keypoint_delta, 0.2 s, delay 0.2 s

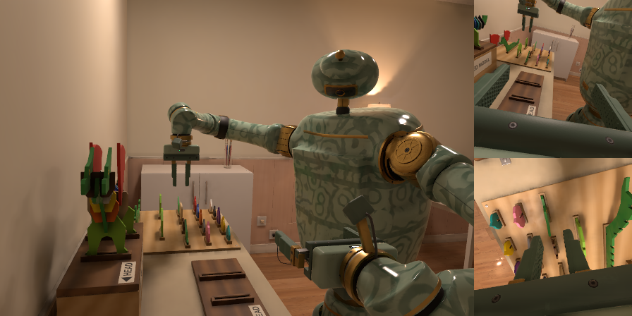R -172 220 1102, 1 100 0, -97 1 -24, 28. L 134 188 537, -25 1 97, 97 0 25, 110. Base. Camera 428, 0 12 99, 100 -4 0

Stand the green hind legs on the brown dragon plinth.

R451558556498501501498500501 L500500500 B500500500
